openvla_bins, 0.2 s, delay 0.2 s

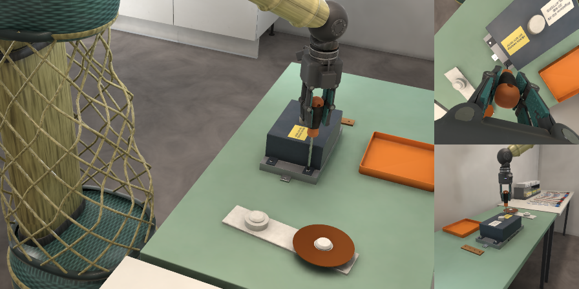R 229 -69 1397, -3 84 54, 98 -9 19, 30. Camera 1701, 3 -84 -54

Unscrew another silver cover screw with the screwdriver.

128 128 128 130 62 85 48
